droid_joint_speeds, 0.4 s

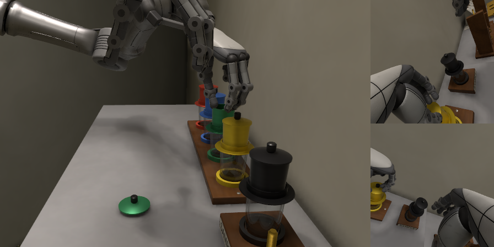R joints 85 58 -56 101 -114 92 -113, 644 -161 296, 0 0 -100, 99 -17 0, 104, tips 9 -10 133, 25 112 135, 7 113 135, -11 113 131. L joints 64 29 -43 92 52 -74 24, 748 7 193, 7 -5 -100, -77 63 -8, 25, tips 15 -30 134, 26 -71 135, 7 -71 135, -11 -44 66. Torso joints 679. Camera 704 -569 344, -4 95 -32, 100 5 2

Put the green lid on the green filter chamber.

[0.00, 0.00, 0.00, 0.00, 0.00, 0.00, 0.00, 0.00, 0.000, 0.000, 0.000, 0.000, 0.000, 0.000, 0.000, 0.000, 0.000, 0.000, 0.000, 0.000, -0.30, -0.09, -0.18, 0.56, -0.42, -0.16, 0.45, 0.76, 0.000, 0.000, 0.000, 0.000, 0.000, 0.000, 0.000, 0.000, 0.000, 0.000, -0.001, 0.007, 0.000]
